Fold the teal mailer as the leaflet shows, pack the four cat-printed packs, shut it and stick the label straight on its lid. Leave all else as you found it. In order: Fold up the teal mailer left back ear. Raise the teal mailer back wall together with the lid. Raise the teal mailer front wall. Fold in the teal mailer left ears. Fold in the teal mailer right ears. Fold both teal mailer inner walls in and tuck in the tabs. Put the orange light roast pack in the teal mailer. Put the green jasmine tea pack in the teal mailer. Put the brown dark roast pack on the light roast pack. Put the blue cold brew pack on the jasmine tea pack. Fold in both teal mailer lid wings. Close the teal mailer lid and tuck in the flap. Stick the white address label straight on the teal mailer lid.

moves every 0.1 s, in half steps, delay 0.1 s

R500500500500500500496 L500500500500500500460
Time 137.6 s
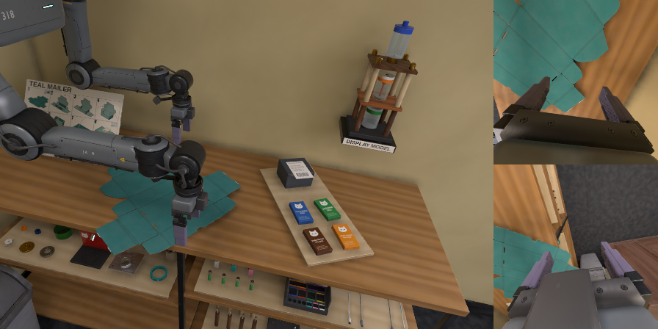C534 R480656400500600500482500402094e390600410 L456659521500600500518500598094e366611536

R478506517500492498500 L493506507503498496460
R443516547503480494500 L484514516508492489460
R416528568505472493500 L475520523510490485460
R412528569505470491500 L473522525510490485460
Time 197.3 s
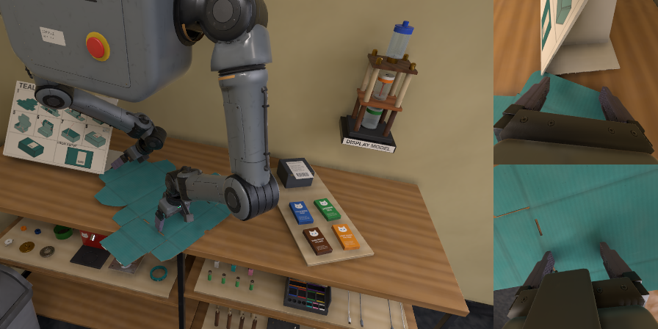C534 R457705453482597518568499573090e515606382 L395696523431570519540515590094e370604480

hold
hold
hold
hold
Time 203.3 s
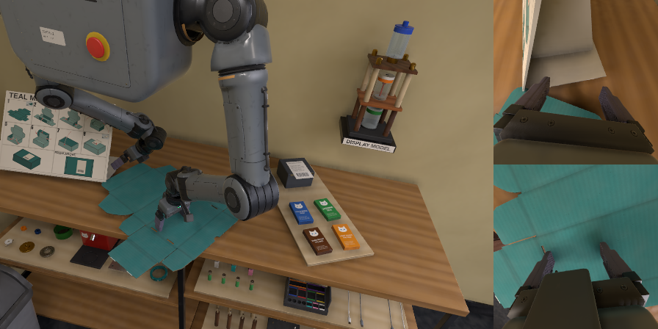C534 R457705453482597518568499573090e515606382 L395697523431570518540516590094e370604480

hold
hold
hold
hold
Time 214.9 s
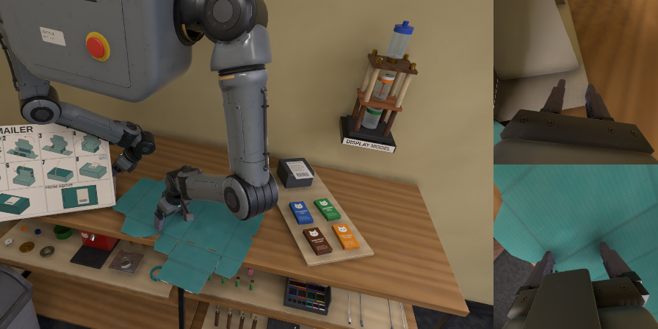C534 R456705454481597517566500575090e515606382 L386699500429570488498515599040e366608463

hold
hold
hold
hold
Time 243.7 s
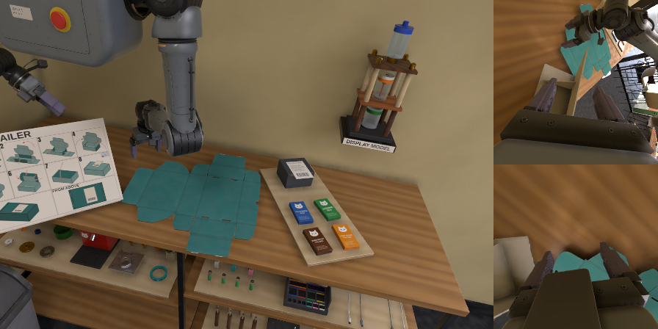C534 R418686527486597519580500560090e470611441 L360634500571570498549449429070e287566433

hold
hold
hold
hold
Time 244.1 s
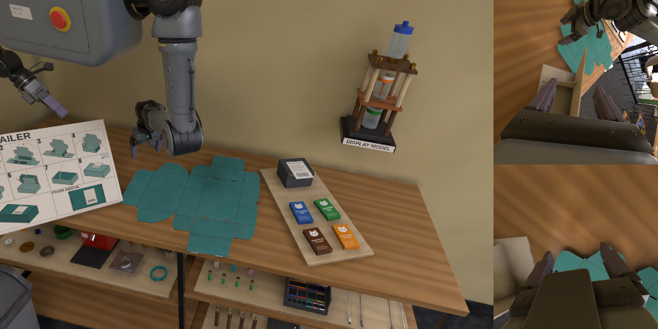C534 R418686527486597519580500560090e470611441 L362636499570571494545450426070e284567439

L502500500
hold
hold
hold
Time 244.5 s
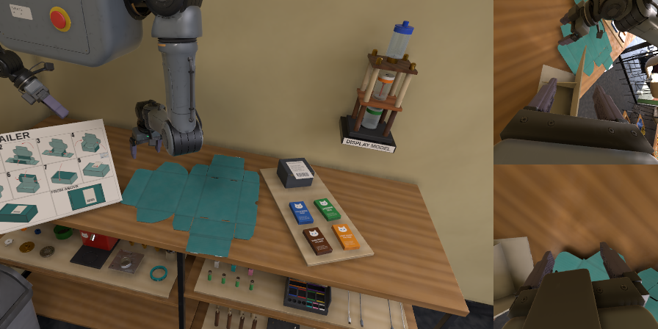C534 R418686527486597519580500560090e470611441 L362636499570571495545450426070e284567439

hold
hold
hold
hold
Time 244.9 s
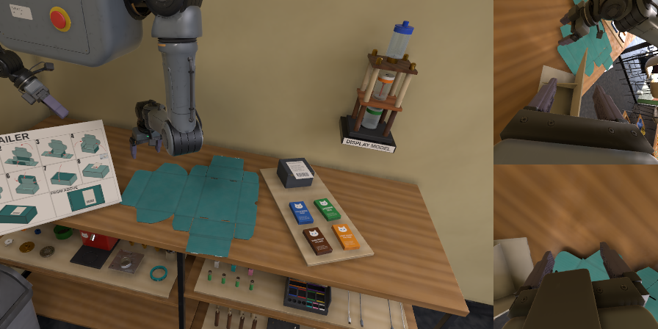C534 R418686527486597519580500560090e470611441 L362636499570571495545450426070e285567439

hold
L503508482500500500490
L508516464500498500474
L516524463
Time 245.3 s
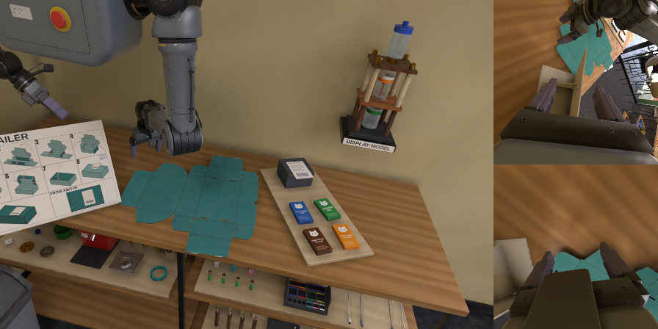C534 R418686528486597519580500560090e470611441 L362637497570571495545450426070e285567437

L523528475
L531532488
L532532494
L526526497
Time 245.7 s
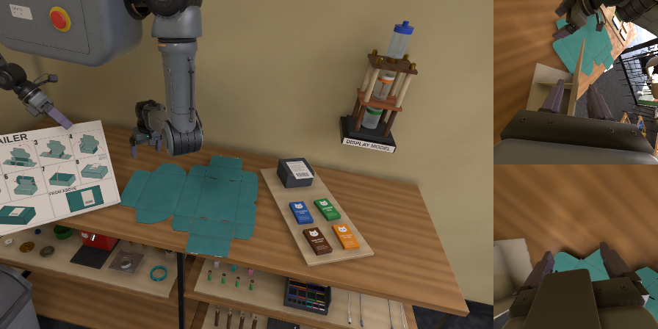C534 R418686527486597519580500560090e470611441 L368643492570571495546450426044e290568432

L516518499
L508508500
hold
hold
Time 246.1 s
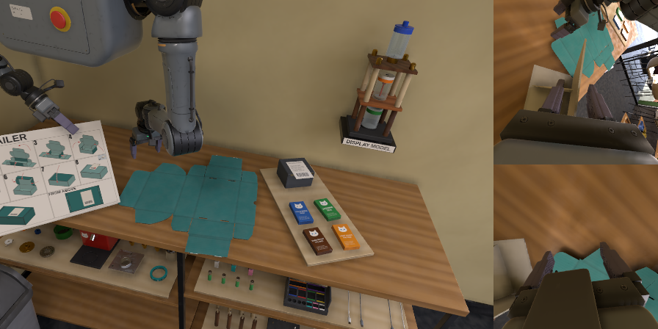C534 R418686527486597519580500560090e470611441 L371647492570571495546450426044e293572433

L498500500500500500460
L500500500500500500460
L500500500500500500460
hold
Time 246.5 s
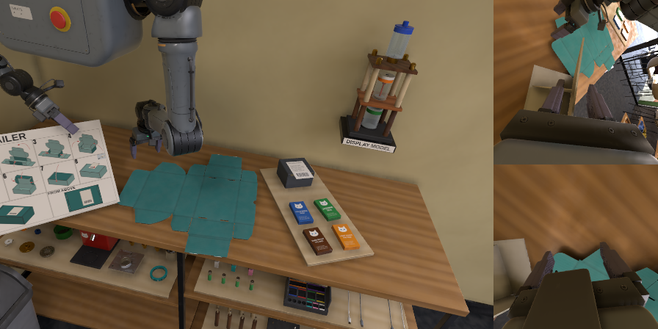C534 R418686527486597519580500560090e470611441 L371647492570571495546450426044e293572433

hold
L500500500500500500463
hold
hold
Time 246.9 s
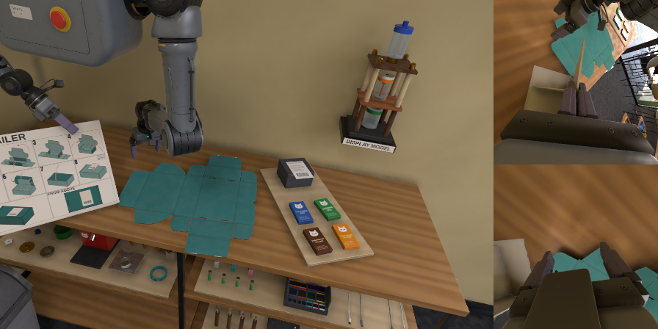C534 R418686527486597519580500560090e470611441 L371646491570571495546450426008e293572433

hold
hold
hold
hold
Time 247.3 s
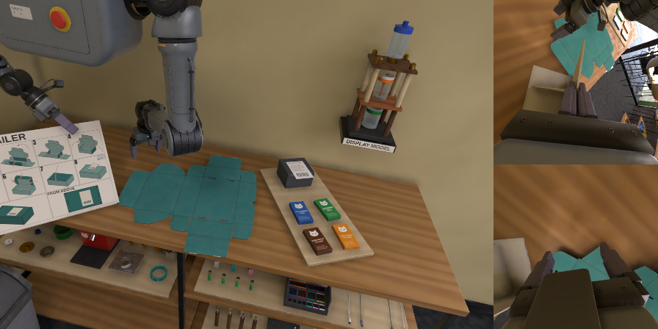C534 R418686527486597519580500560090e470611441 L371647492570571495546450426007e293572433

hold
hold
hold
hold
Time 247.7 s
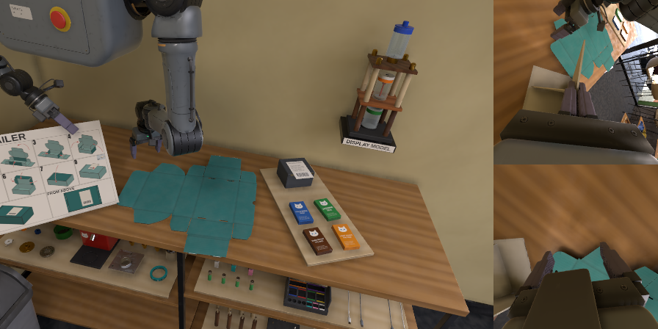C534 R418686527486597519580500560090e470611441 L371647492570571495545450426007e293572433

hold
hold
hold
hold
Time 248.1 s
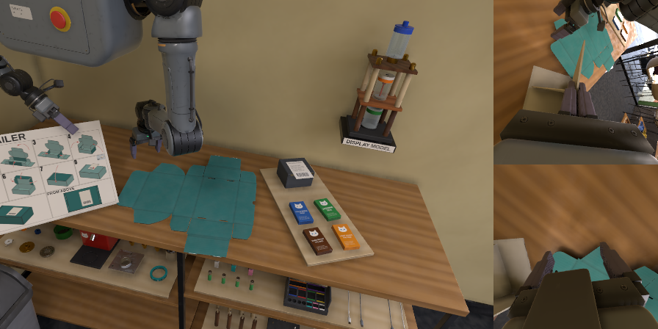C534 R418686527486597519580500560090e470611441 L371646492571571495545450426007e293572432

hold
hold
hold
hold
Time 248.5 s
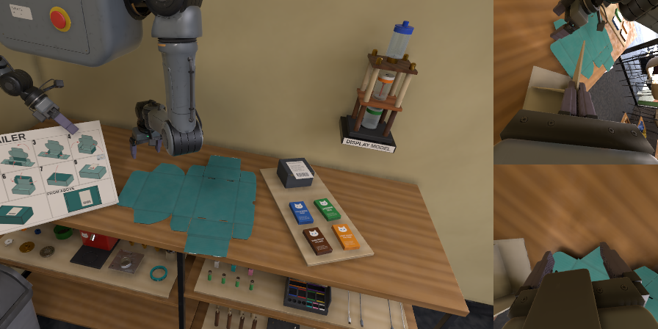C534 R418686527486597519580500560090e470611441 L371646492571571495545450426007e293572433

hold
hold
hold
hold
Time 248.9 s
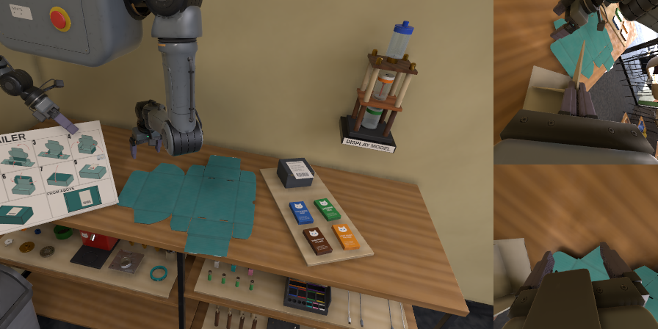C534 R418686527486597519580500560090e470611441 L371646492571571495545450426007e293572433

hold
hold
hold
hold
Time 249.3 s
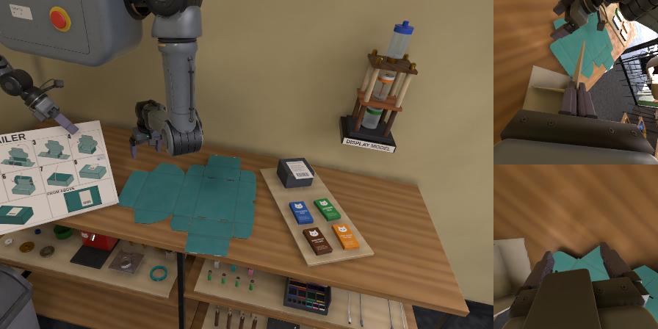C534 R418686527486597519580500560090e470611441 L371646492571571495545450426007e293572433

hold
hold
hold
hold
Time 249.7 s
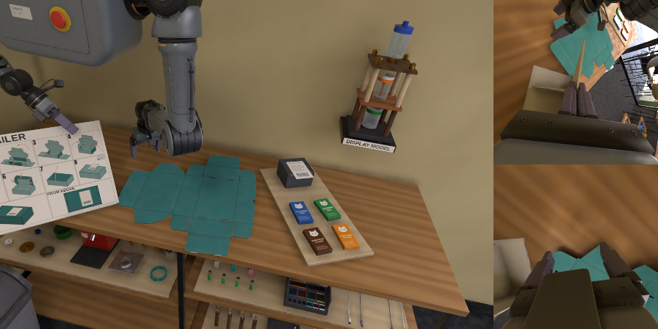C534 R418686527486597519580500560090e470611441 L371646492570571495545450426007e293572433

hold
hold
hold
hold
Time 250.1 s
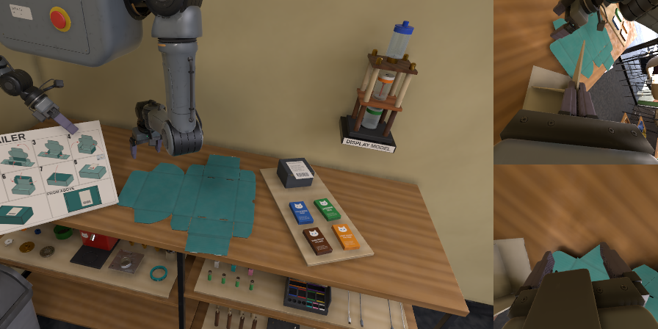C534 R418686527486597519580500560090e470611441 L371646492571571495545450426007e293572433

hold
hold
hold
hold
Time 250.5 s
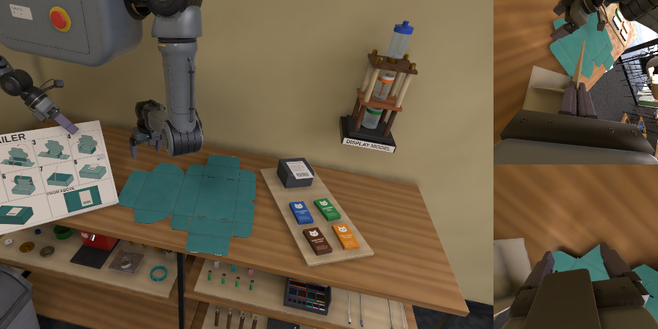C534 R418686527486597519580500560090e470611441 L371646492570571495545450426007e293572433

hold
hold
hold
hold
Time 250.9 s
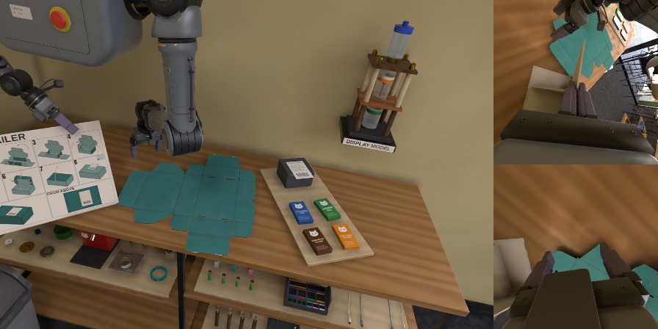C534 R418686527486597519580500560090e470611441 L371646492571571495545450426007e293572433

hold
hold
hold
hold
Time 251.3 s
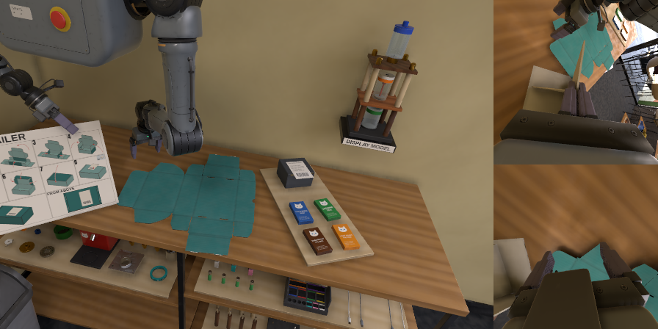C534 R418686527486597519580500560090e470611441 L371646492571571495545450426007e293572433

hold
hold
hold
hold
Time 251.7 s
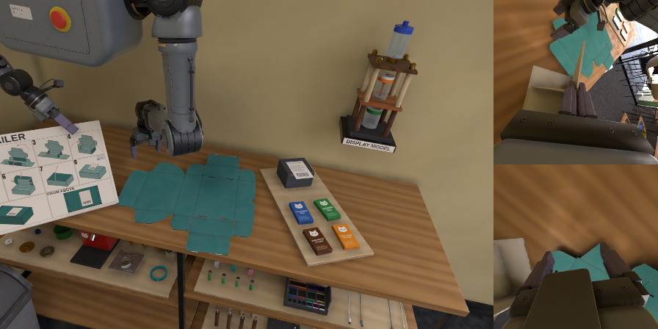C534 R418686527486597519580500560090e470611441 L371646492570571495545450426007e293572433

hold
hold
hold
hold
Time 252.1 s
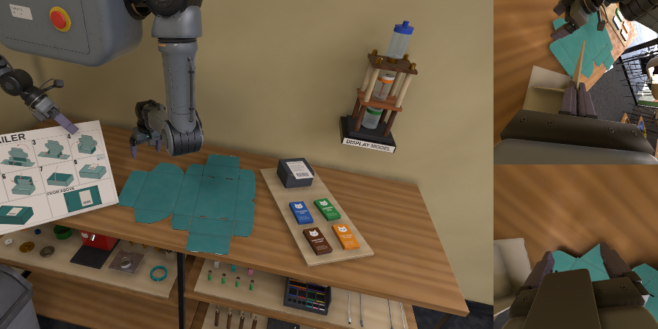C534 R418686527486597519580500560090e470611441 L371646492570571495545450426007e293572433

hold
hold
hold
hold
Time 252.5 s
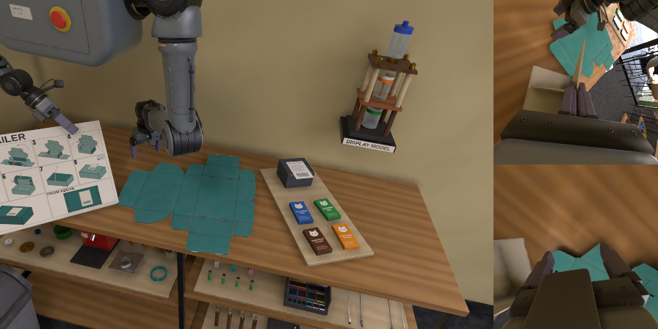C534 R418686527486597519580500560090e470611441 L371646492571571495545450426007e293572433

hold
hold
hold
hold
